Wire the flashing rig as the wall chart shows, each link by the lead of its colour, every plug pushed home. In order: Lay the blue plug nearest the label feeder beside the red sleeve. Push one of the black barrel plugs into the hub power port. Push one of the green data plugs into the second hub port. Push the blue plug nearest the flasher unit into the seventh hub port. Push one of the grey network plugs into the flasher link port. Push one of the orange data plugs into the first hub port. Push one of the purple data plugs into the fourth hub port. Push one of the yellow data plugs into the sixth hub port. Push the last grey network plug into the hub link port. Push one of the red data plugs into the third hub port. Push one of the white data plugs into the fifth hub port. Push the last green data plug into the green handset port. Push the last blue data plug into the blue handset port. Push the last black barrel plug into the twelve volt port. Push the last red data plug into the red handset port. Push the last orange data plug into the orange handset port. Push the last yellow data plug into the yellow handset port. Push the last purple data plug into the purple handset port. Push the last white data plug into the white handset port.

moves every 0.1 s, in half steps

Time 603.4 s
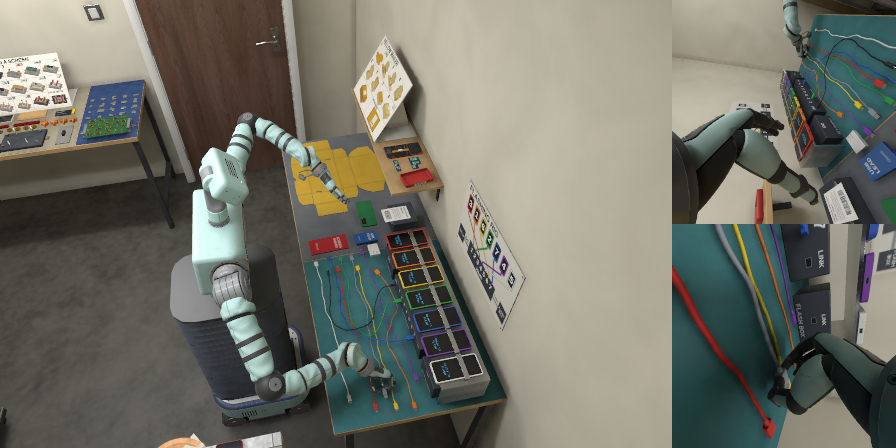C548 R526907419514584447598497520003t515527590i516549592m506537555e437848400 L491842592559581508464517592080t513510603i518411604m503410605e398797650

R502472512500486500500m500500498
R503476520500476500500
R504478524500470500500
R505478526501468502500m500501499
R506478528501466502500
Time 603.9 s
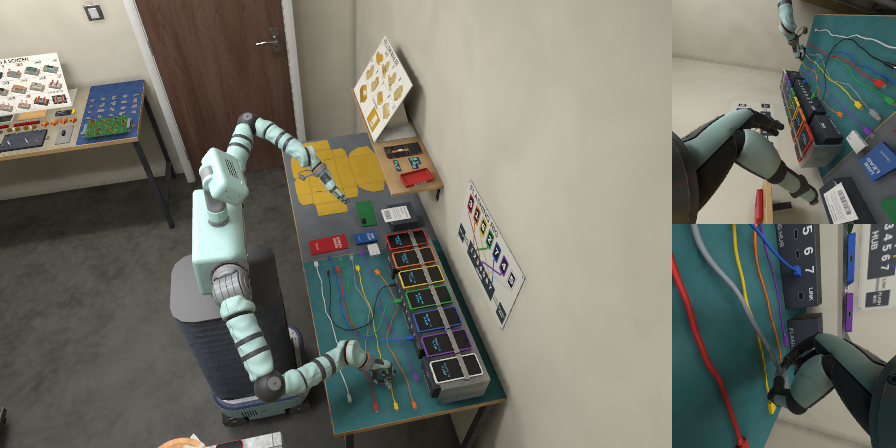C548 R528901425526584452590498544004t515527590i517549592m506537553e438842397 L491842592559581508464517592080t513510603i518411604m503410605e398797650

R506478528500466500500t501509496i500492495
R505478526500466500500t501510495i501490494
R506478528501466502500i501491495
R506478528501466502500i502490494
R506480528500466500500t501512494i501489493
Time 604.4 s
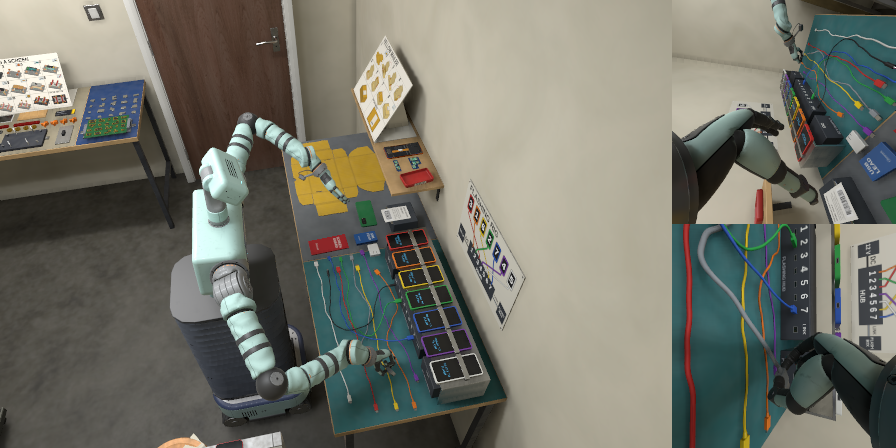C548 R531896433540584462570499571004t515527590i516549592m506538553e441832394 L491842592559581508464517592080t513510603i518411604m503410605e398797650

R505480526498466501500t502514493i502487492
R506480523499468503500t502515492i502486491
R505482520501474502500t503517490i503484489
R503486514501482502500
R500490511500488500500t502513493i502488492m500500499
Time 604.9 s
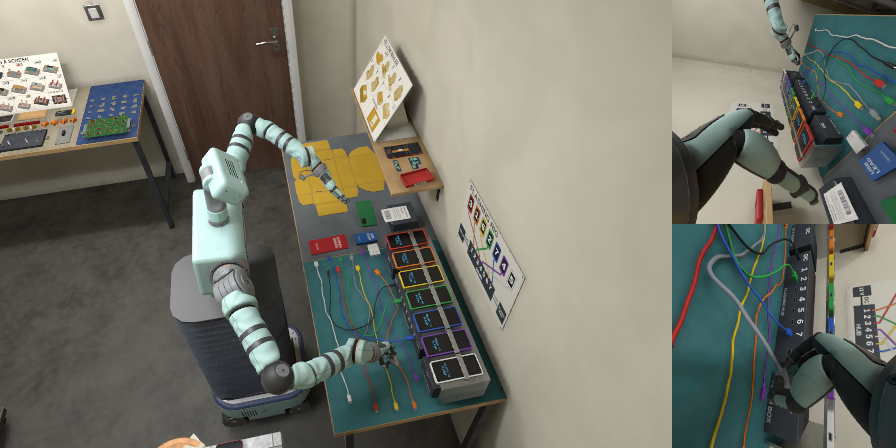C548 R533892439547584472551500586004t515527590i515549592m506538553e446823395 L491842592559581508464517592080t513510603i518411604m503410605e398797650

R499492504502494499500t501509496i502492496
Rt500508496i501493496
hold
hold
B500497501
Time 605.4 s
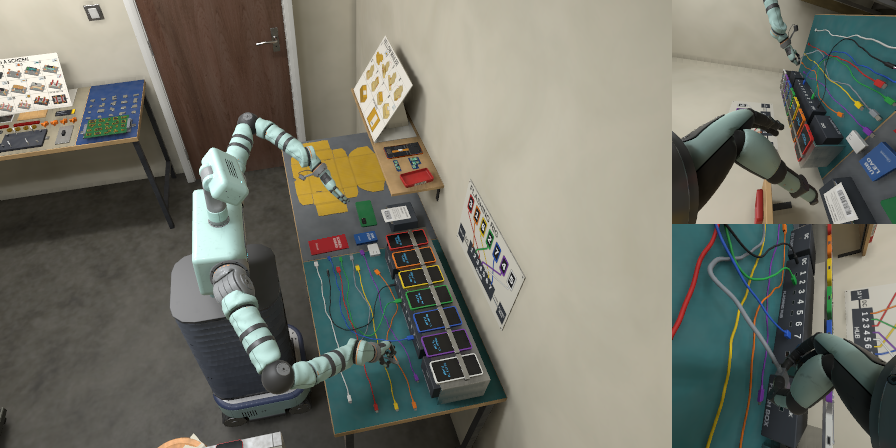C548 R533892439547584473550500587004t515527590i515549592m506538552e446822395 L490842592559581508464517592080t513510603i518411604m503410605e398797650

B499485502
B498470504
B497458507
B497452508
B497452507
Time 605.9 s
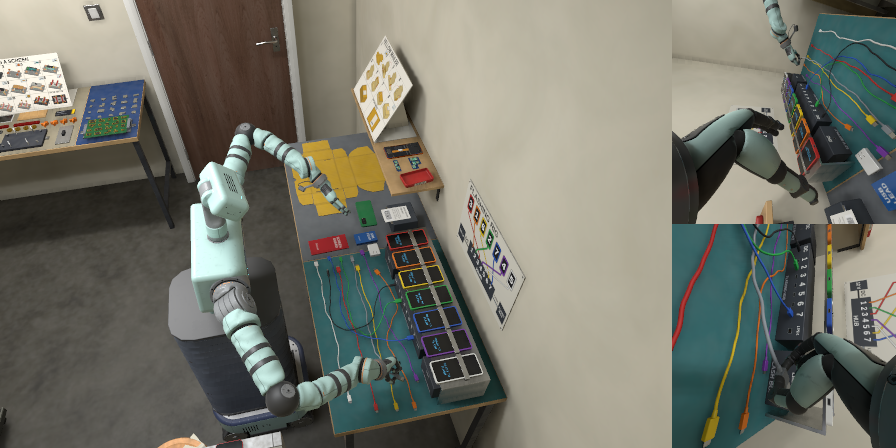C548 R537892422548584475548499588004t515527590i515549592m506538552e451822379 L491841573558581509462517591080t513510603i518411604m503410605e398797633

B497460506
B498473504
hold
hold
hold
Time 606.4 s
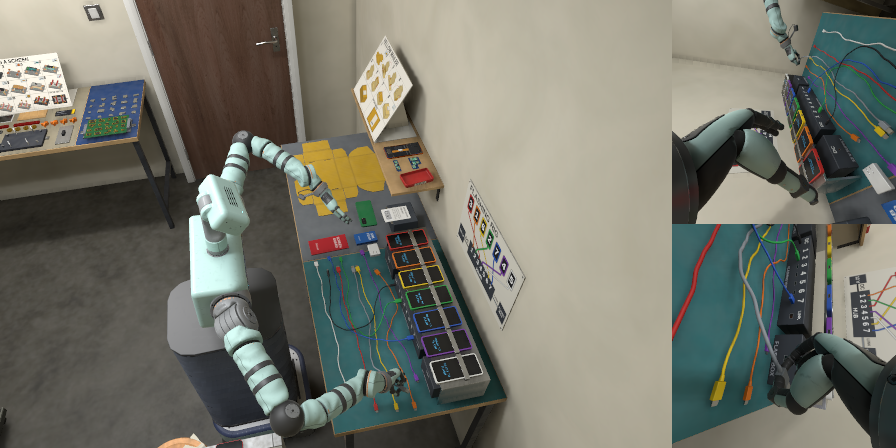C548 R539892415548584475547500588004t515527590i515549592m506538552e454822368 L492842567558581509461518590080t513510603i518411604m503410605e398797622

hold
R499502490500500500500
hold
hold
R497496503
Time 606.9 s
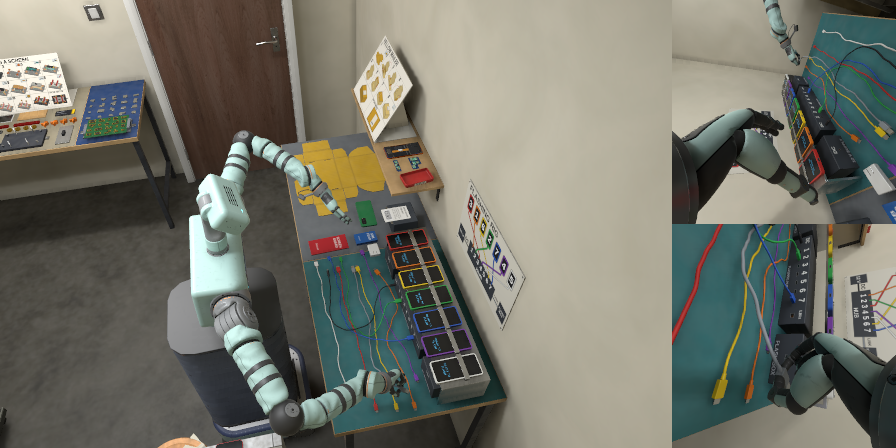C548 R539892414548584475547500588004t515527590i515549592m506538552e454822368 L492842565558581510461517591080t513510603i518411604m503410605e398797622

hold
hold
hold
hold
hold
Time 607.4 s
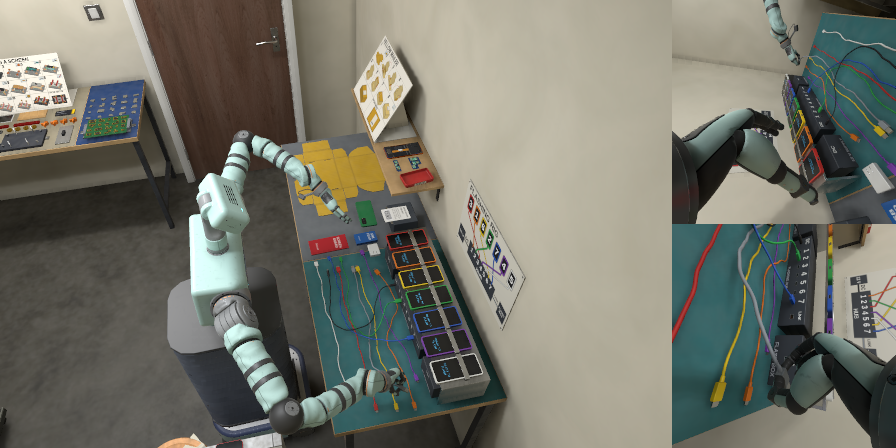C548 R539892415548584474547500588004t515527590i515549592m506538552e454822368 L492842566558581510461517590080t513510603i518411604m503410605e398797622

Re496514499
Re489528500
Re487534500
Re487532500
hold
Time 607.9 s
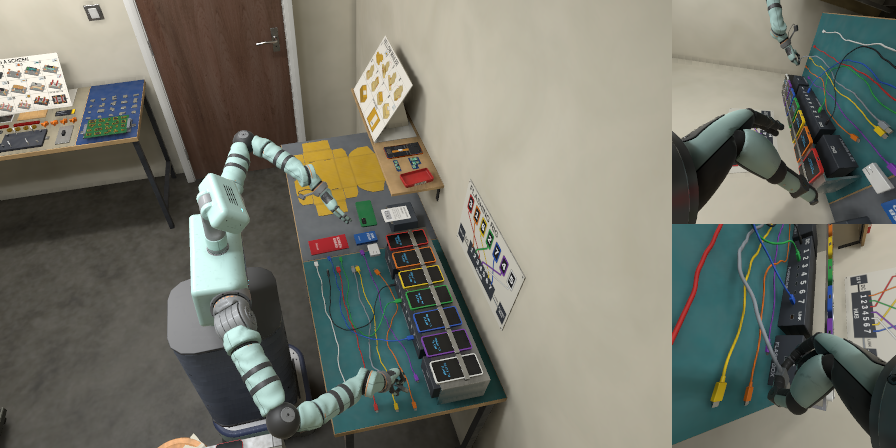C548 R539892415548584475547500588004t515527590i515549592m506538552e451829367 L492842566558581509461517590080t513510603i518411604m503410605e398797622

hold
hold
R501498502499496498500
R504498505499492498500
R507500508500486500500
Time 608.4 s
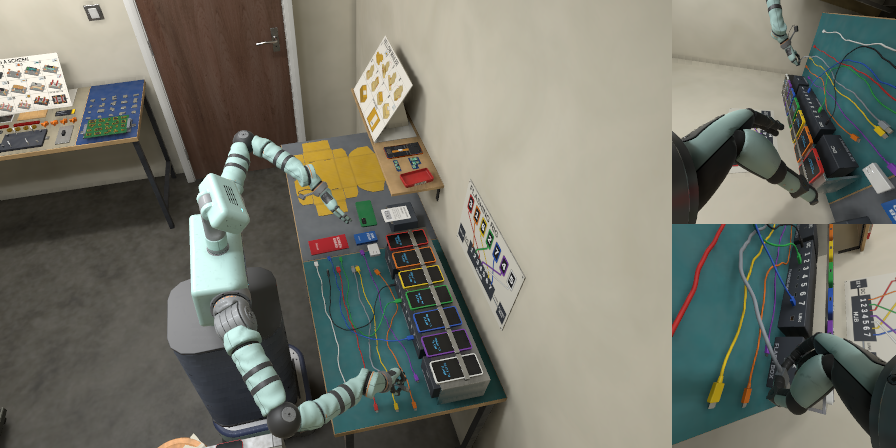C548 R540892416550584476543500590004t515527590i515549592m506538552e452829368 L492842566558581510461517590080t513510603i518411604m503410605e398797622

R508502512500480500500
R514504514499474498500
R518506515499470496500
R519504517499468496500t501507497
R519504519499466498500t501508496i502491495
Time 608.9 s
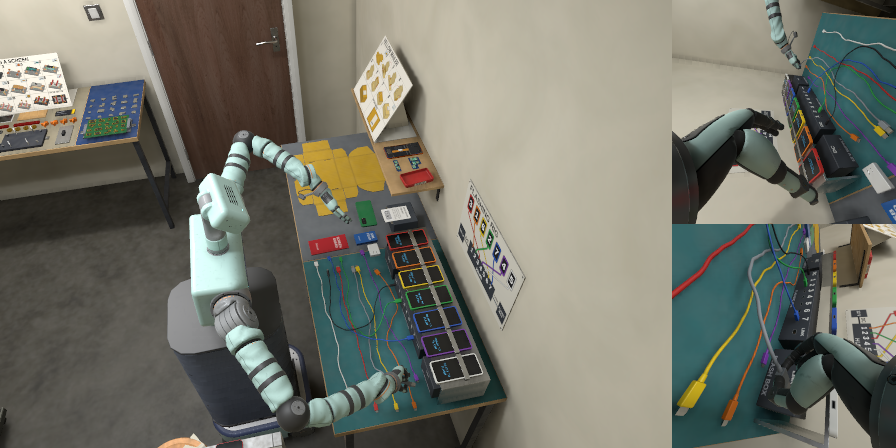C548 R545895420556583490517500599004t515527590i515549592m506538552e458829372 L492842566558581510461517590080t513510603i518411604m503410605e398797622

R519506519501466497500t501510495i502490494
R517506519501466496500t501512494i502488493
R517506517499468496500t502513494i503487492
R519506517499472498500t502515492i502486490
R520508514499478498500t501514493i500487491
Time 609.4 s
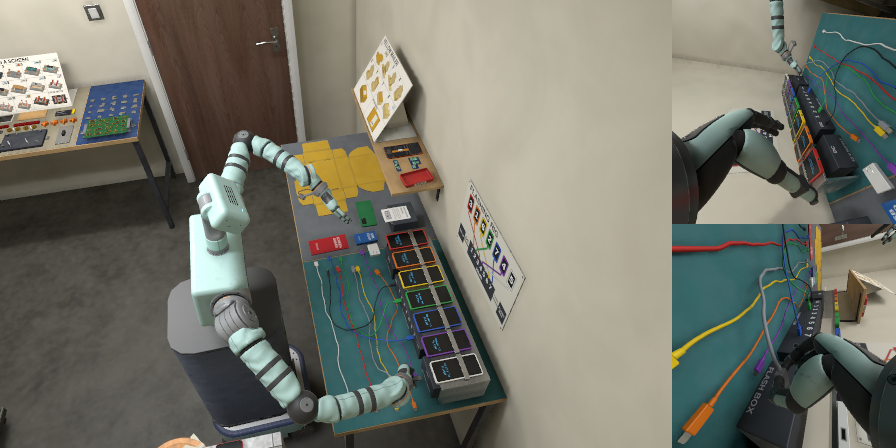C548 R551897426558581508487500599004t515527590i515549592m506538552e463840381 L492842566558581510461517590080t513510603i518411604m503410605e398797622

R517512511499484498500t501510495i502491494
R513510508499492498500t500507497i501493496
R510508505
R505508502500500500500
R503504501
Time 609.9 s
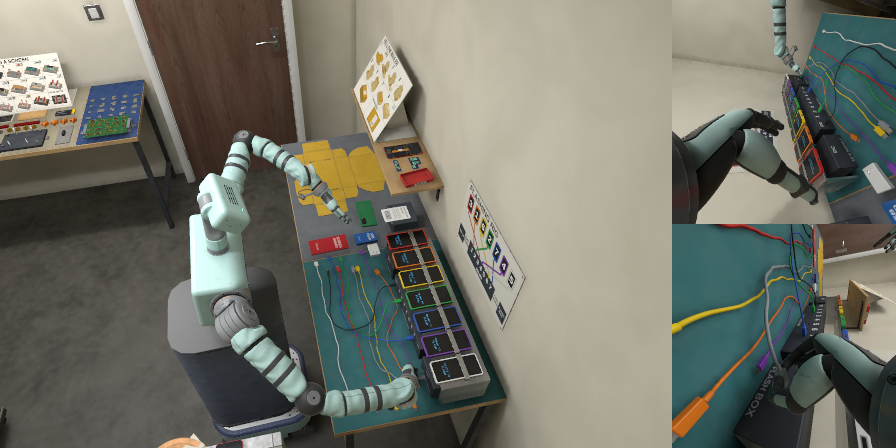C548 R555901427558581511481500598004t515527590i515549592m506538552e467843388 L492842566558581510461517590080t513510603i518411604m503410605e398797622

hold
hold
hold
R497498499496496506500
R499500498493492511500
R502500499494492513500
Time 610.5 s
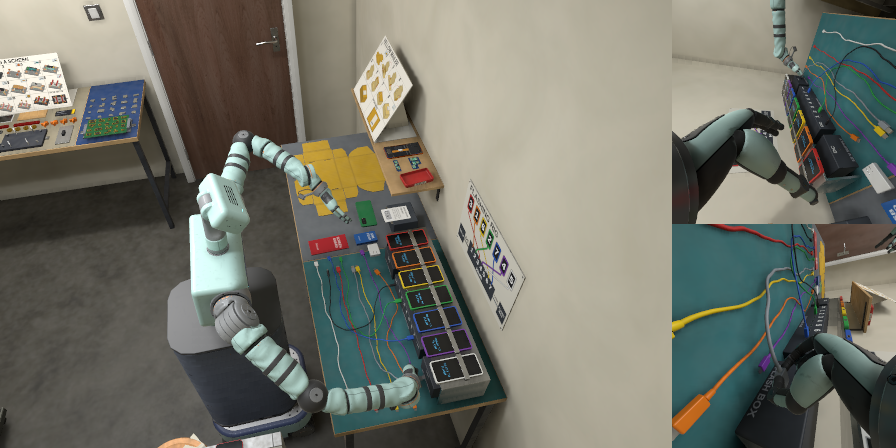C548 R555901427554583511478501598004t515527590i515549592m506538552e470843390 L492842566558581510461517590080t513510603i518411604m503410605e398797622

R501498502494494513500
R498496501496496508500
hold
hold
R498496501498500501500
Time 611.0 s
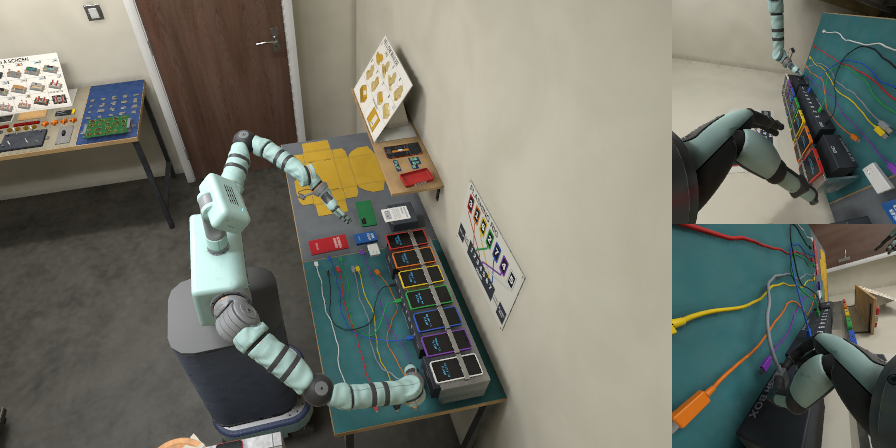C548 R555902427549587510475502597004t515527591i515549592m506538552e473841393 L492842566558581509461517590080t513510603i518411604m503410605e398797622

R500496500
R503498501
R503498501
R503496501
R503494501
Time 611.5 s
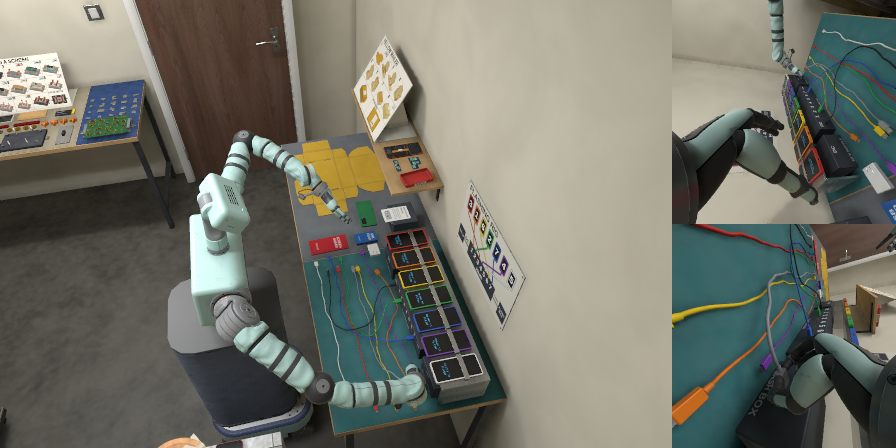C548 R556902428548587510475503597004t515527591i515549592m506538552e474841395 L492842566558581509461517590080t513510603i518411604m503410605e398797622

R503496501
R503496501
Rt500509496i502492496
Rt500510495i502490495
R500498500t500512494i502489493
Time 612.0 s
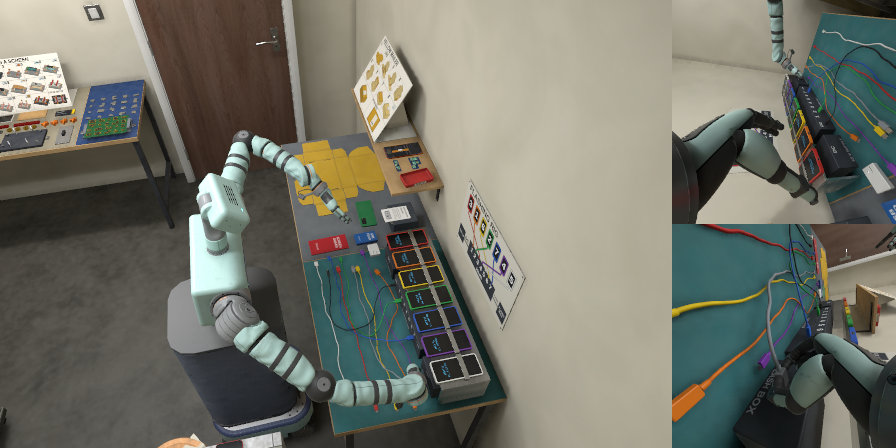C548 R557902428548587510475503597004t516527590i516549592m506538552e475841396 L492842566558581509461517590080t513510603i518411604m503410605e398797622

Rt500514493i502487492
Rt501515492i503486491
Rt501517491i503484490
R500498500500502500500
R503498501t501517490
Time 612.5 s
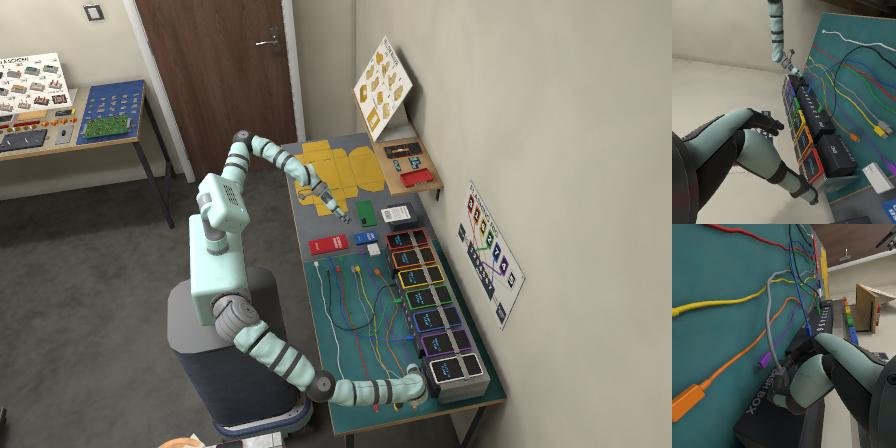C548 R557902428548587509475503597004t516527591i515549592m506538552e475841396 L492842566558581509461517590080t513510603i518411604m503410605e398797622

R504498501
R504498501
R504498501
R504498501
R504496501
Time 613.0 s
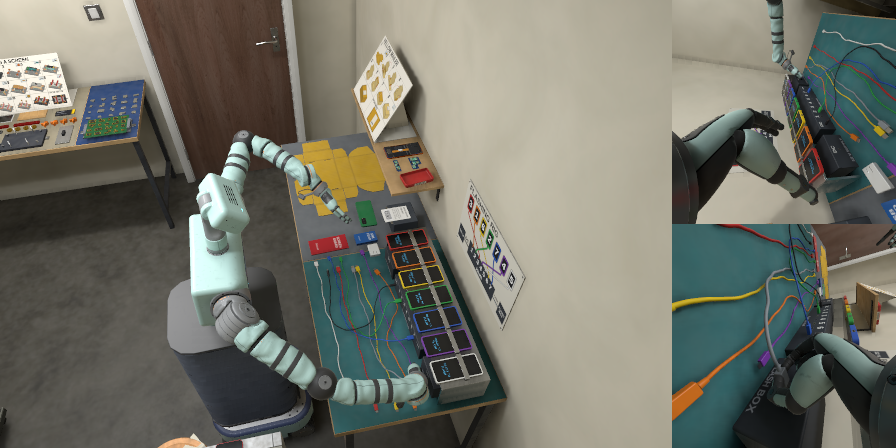C548 R558902428548587509476503597004t516527590i515549592m506538552e476841398 L492842566558581509461517590080t513510603i518411604m503410605e398797622

R504496501
R506496500
R506498500
R507498502500502500500
R507498502
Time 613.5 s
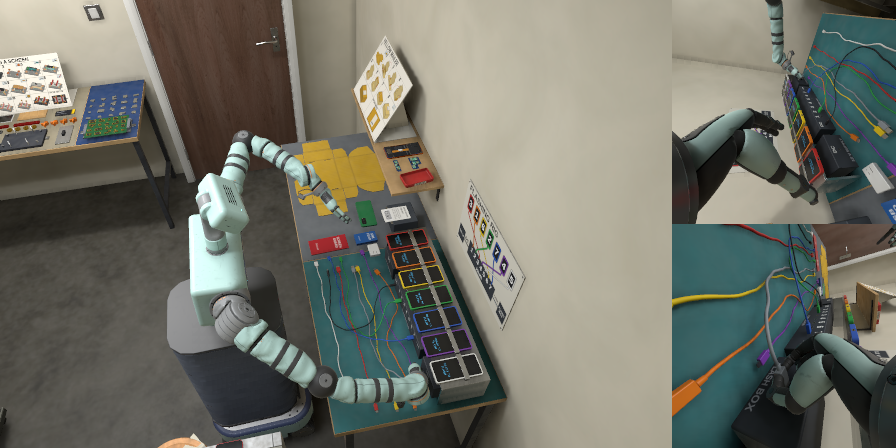C548 R558902428548587509476503597004t517527590i515549592m506538552e477841399 L492842566558581509461517590080t513510603i518411604m503410605e398797622

R509498501
R509498501
R509496501
hold
R509496501
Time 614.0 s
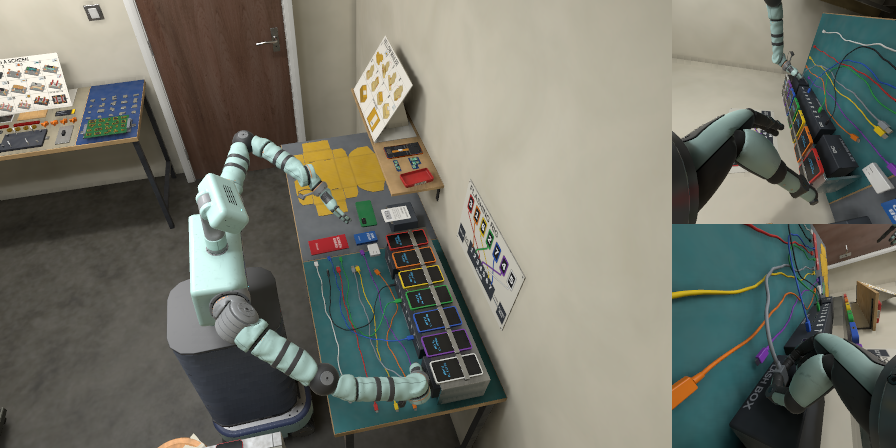C548 R559902428548587509476503597003t518527590i515549592m506538552e478841401 L492842566558581509461517590080t513510603i518411604m503410605e398797622

hold
R506496500
Rt498516491i504484489
R507498502
hold
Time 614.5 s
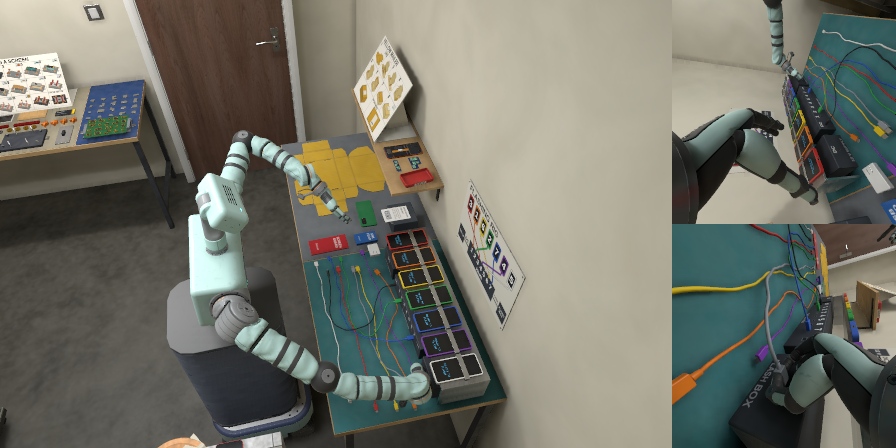C548 R560902428548587509476503597004t518527590i515549592m506538552e479840403 L492842566558581509461517590080t513510603i518411604m503410605e398797622

hold
R507496502
R509496501
R511496502
hold
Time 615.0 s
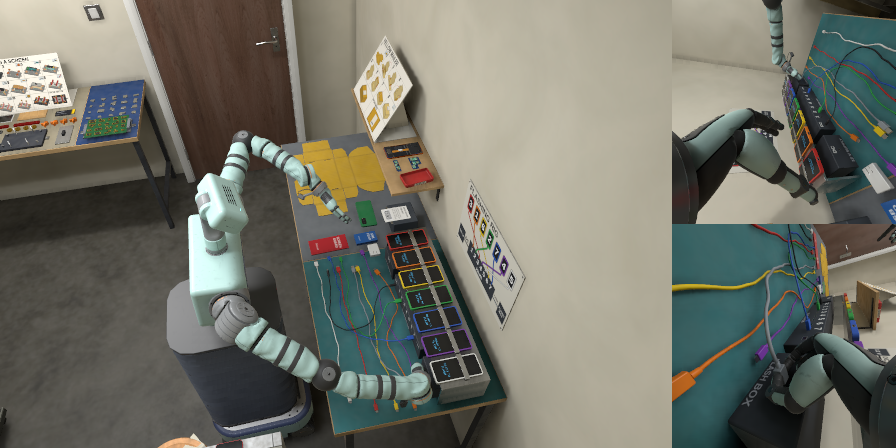C548 R561902428548587509476503597004t518527590i515549591m506538552e479840404 L492842566558581509461517590080t513510603i518411604m503410605e398797622

hold
hold
R503496501
R497498499t499513494i503487493
Rt500504498i501495498
R498498501t500499500i500501500
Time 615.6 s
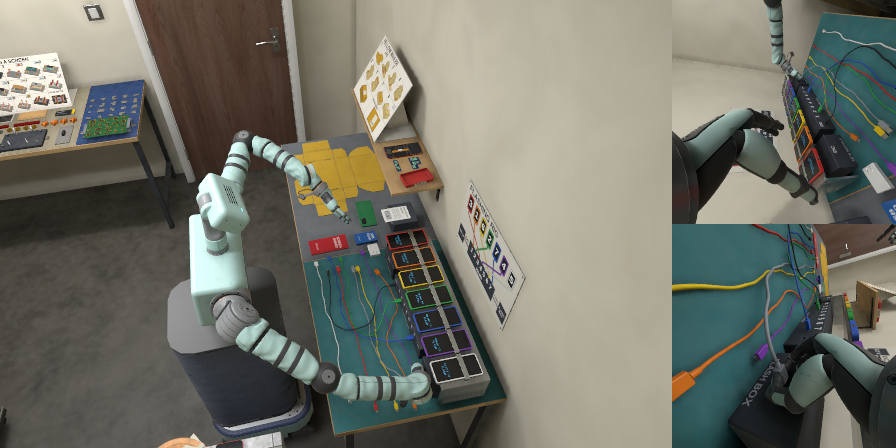C548 R561902428548587509476503597004t518527590i515549592m506538552e478840402 L492842566558581509461517590080t513510603i518411604m503410605e398797622

Rt500499500
Rt500498500i500503500
Rt500497500i500503500
Rt500496500i500504500
Rt499497500i499503500m500500501
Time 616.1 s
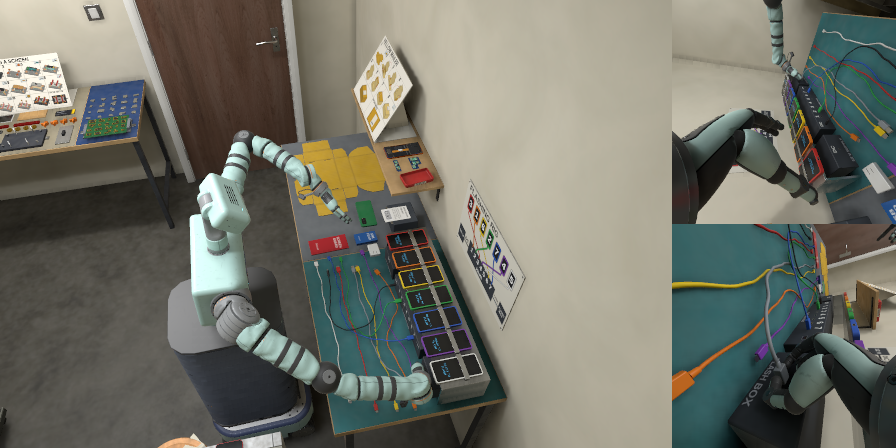C548 R561902429548587509476503597010t518523590i515554591m506538552e479841402 L492842566558581509461517590080t513510603i518411604m503410605e398797622

Rt498500500i499502500m500499505
Rt497501500m500498506
R496496499i500501500m500499506
Rm500500505
Rt499500501m500501504
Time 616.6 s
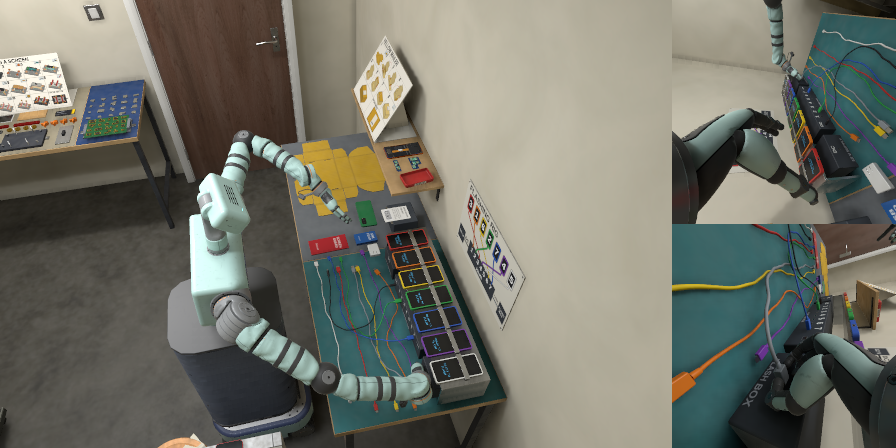C548 R560902428548587509476503597010t515523590i514555592m506536560e478841402 L492842566558581509461517590080t513510603i518411604m503410605e398797622

hold
Li499500500m500506500
Li498500500m500528495
Li496500500m501547477
Rm500500501 Li496500500m502543464
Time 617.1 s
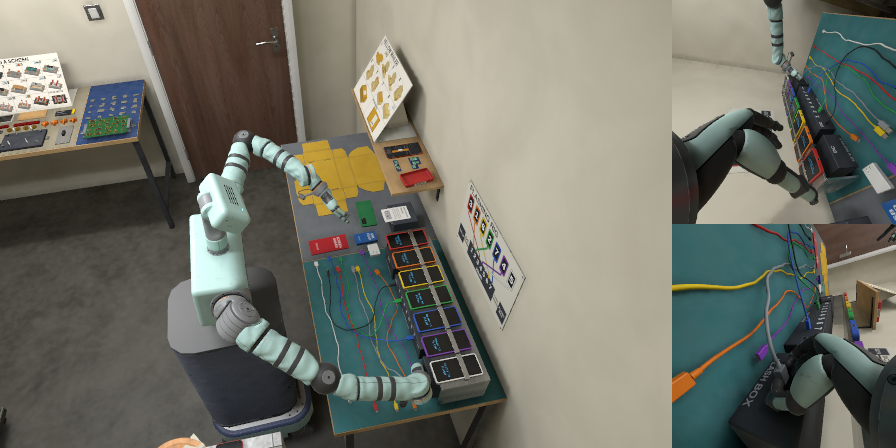C548 R560902428548587509476503597011t515523591i514556592m506537562e478841402 L492842566558581509461517590067t513510603i515411604m502449592e398797622

Lm503524467
hold
Lm500502493
Lm500501495
Lt500499500i500499500m500500496
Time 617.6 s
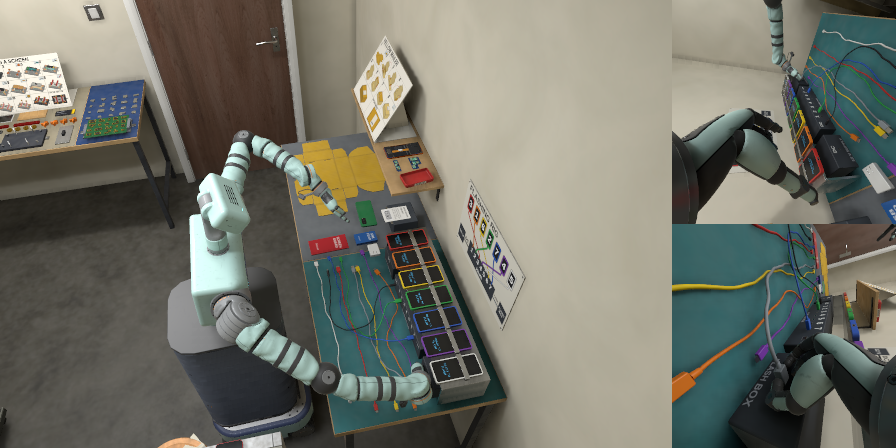C548 R560902428548587509476503597011t515523591i514556592m506537563e478841402 L492842566558581509461517590060t513511603i513412604m505464564e398797622

R496490499 L496500501500496500500
R491484499 L497506503500492500500t500498501i500501501
R484472497 L496512506503484501500
R477458495502500499500e481482452 L494518506503478501500t500496501
R464444494502502499500e470470434 L493524509503472501500t500495501i500501500
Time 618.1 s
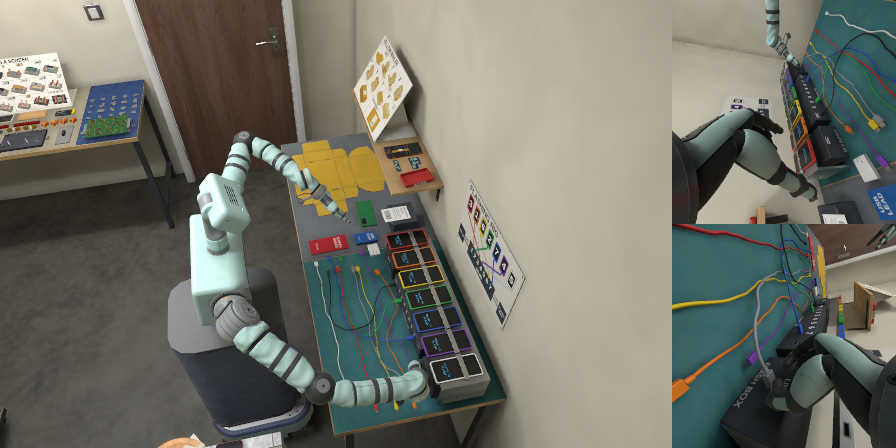C548 R557895428549587509477503597011t515523591i514556592m506537563e475838394 L491846568555581519449516584055t513507604i513415605m505463562e398798622

R452432496502504499500 L494526513503468501500t500490502i500506502m500500499
R443424506501504497500 L495528515504464501500t500497500i500503500m500500499
R439420520503506497500 L494528513505464502500t500491501i500508501m500500499
R441422536503508497500 L495528515503464501500t500502499i500497499m500500501
R441424549503510497500 L495530517503464501500t500498499i500501499m500500501
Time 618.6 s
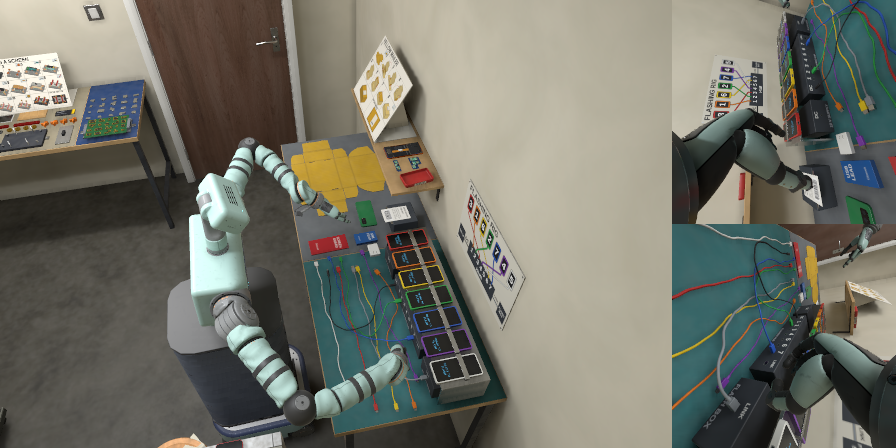C548 R542874433552585505484503599011t515523591i514556592m506537563e463825375 L490855572545581538423513563045t513500605i513420606m505463562e401806622

R449424559505512496500 L495530517505464502500t500499499
R459424563505512496500 L495530515505466502500t500497500i500503500
R473430561505512496500 L495530515503466501500t500496500i500504500
R483440553504512494500 L495530515503464503500t500495500i500505500
R491456539502508495500 L496530514505464502500t500486500i500514500m500500498
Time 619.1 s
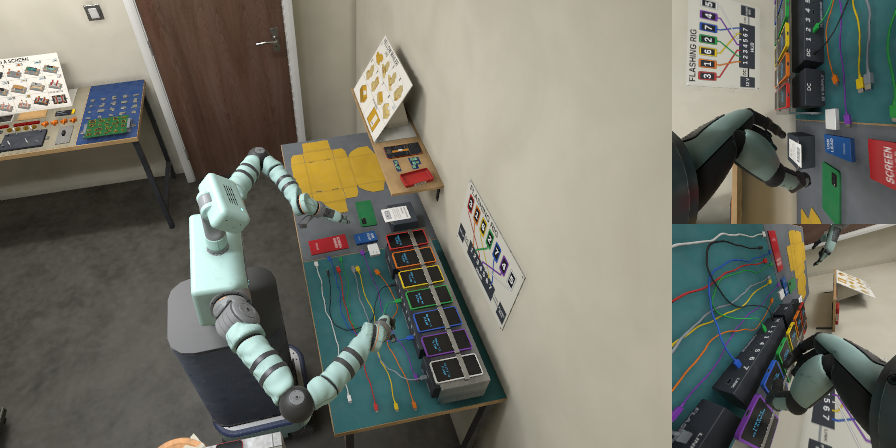C548 R534857449557582501496501600011t515523591i514556592m506537563e462813372 L489863577528580553407510534037t513494605i513426606m505463562e409817620

R496472525503506497500 L496530514505464502500t500498500i500502500m500501500
R498484511502502499500 L495530515505464502500t500498500i500503500m500500501
L495530515505466502500t500497499i500506499m500500501e532536482
L495530515505466502500t501485498i501517497m500500498e531534480
L495528515503466503500t500498500i500502500m500500499
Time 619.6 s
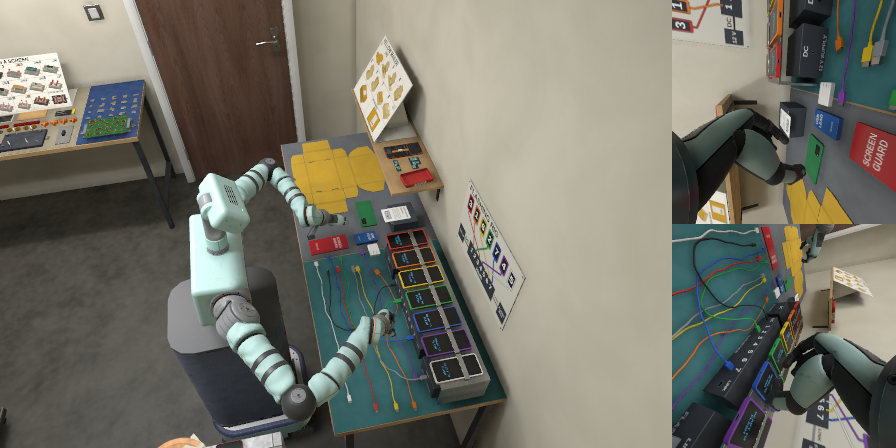C548 R534854451557582501498500600011t515523591i514556592m506537563e463812373 L488872582507579561400507502017t513483604i514441604m505464561e417827616

R498498501 L495530515503466503500t500499500i500501500
L495530517505466502500t500496500i500504500m500500499
L496526514503468501500t499499500i499501500m500500501
L497520510503474501500t500497500i500503500
L496514508503482501500t500490498i501509498m500500499
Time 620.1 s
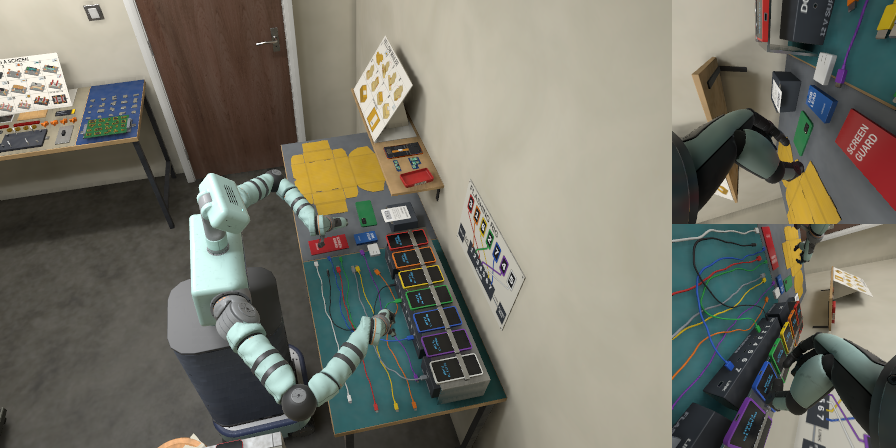C548 R534855451557582501498500600011t515523591i514556592m506537563e463812373 L487880586488577563404506474015t513481604i513442605m505464562e422838610

L498508505503490501500t500498500i500502500m500500501
L497502503t499502501i499496501
L496498501500498500500
hold
Lt500501500i500499500
B500500499
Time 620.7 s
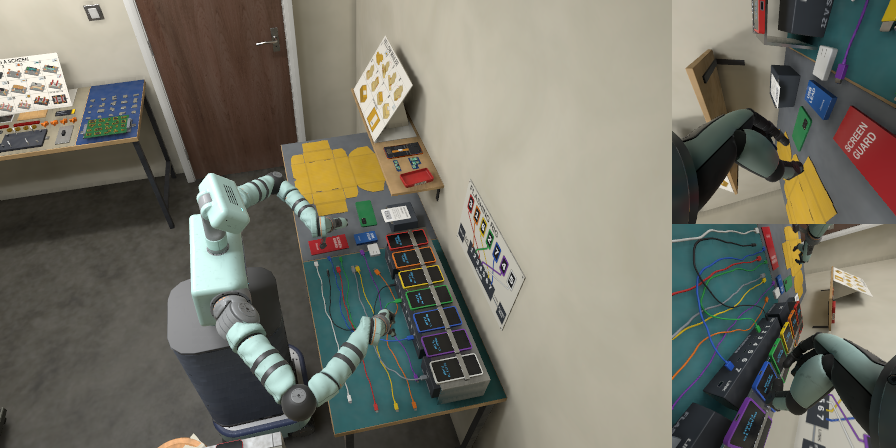C548 R534854451557582501498500600011t515523591i514556592m506537563e463812373 L487881587485576563405506470016t512481605i513440606m505464563e423840609

B500498490
B500495475
L499496496 B500492459
B500490446
B499488438
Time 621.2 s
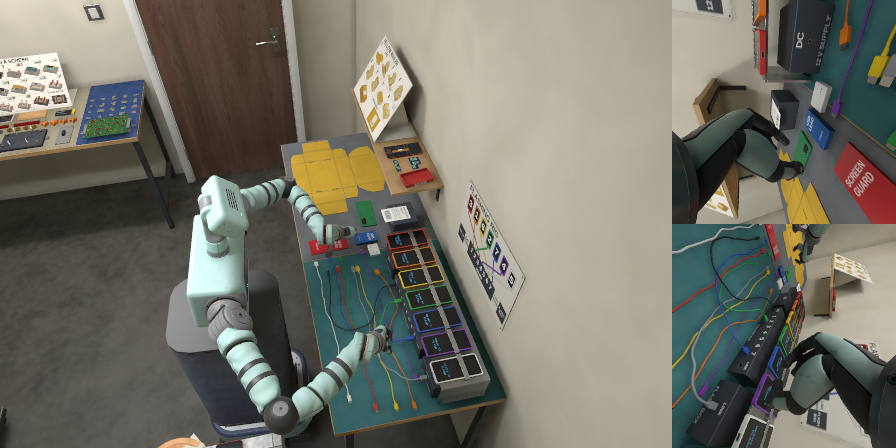C548 R529854431557582494510500600011t515523591i514556592m506537563e450812362 L498881572493576564402506482016t512481605i513440605m505464563e437840601

B499488437
B500489442
B500491452
B499494467
B500497484
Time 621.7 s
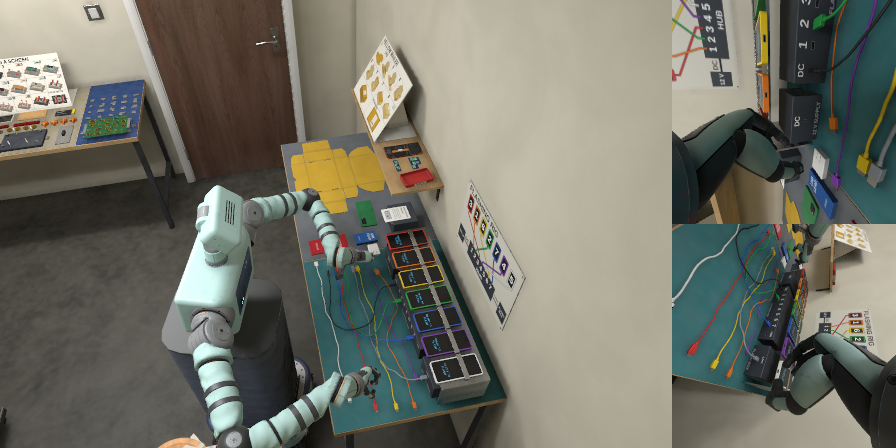C548 R516855399555582484529500596011t515523591i514556592m506537563e425812347 L513881542505576565400506501016t512481605i513440605m505464563e459840584

hold
hold
hold
hold
hold
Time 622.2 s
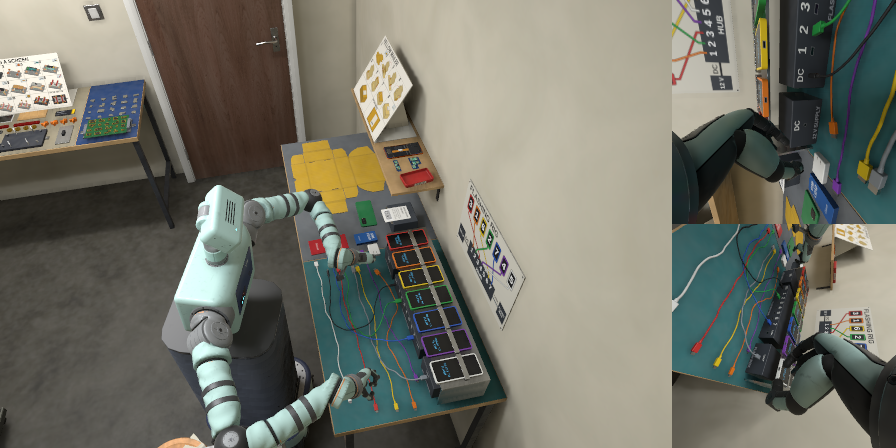C548 R516854398555582483530500596011t515523591i514556592m506537563e424812347 L514881542506576564400506502016t512481605i513440605m505464563e460840583

L504506501
L516516503
L525530504
L531542504
L532550506
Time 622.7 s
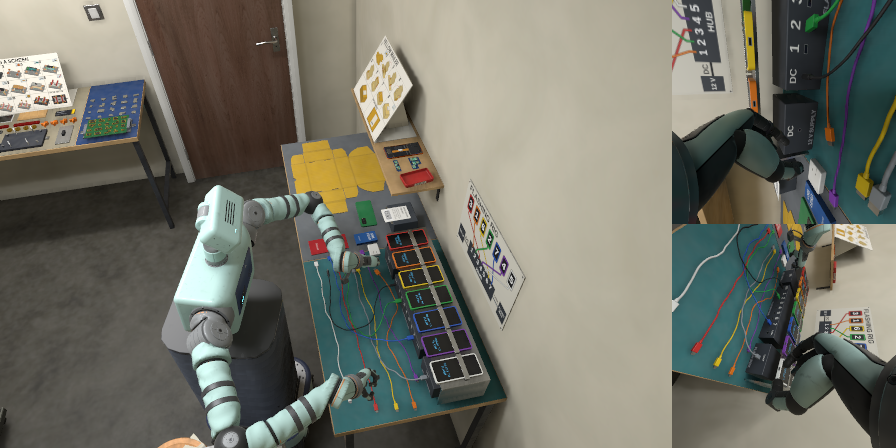C548 R516855398555582483530500596011t515523591i514556592m506537563e424812347 L519888542505576565400505502016t512481605i513440605m505464563e462841581

L530552506499502498500
L523548505
L516540503
L510526503
L505514502e506498494
